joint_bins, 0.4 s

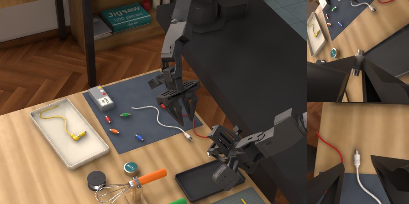R joints 52 36 90 34 39 97, 327 -5 815, -9 47 -88, 93 35 10, 36. L joints 28 1 134 76 28 7, 357 205 900, 26 -66 -71, -59 48 -65, 10. Camera 855 951 1876, -30 -68 -67, -93 38 3

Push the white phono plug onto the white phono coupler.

127 131 127 137 127 156 140 128 128 128 128 128 128 22
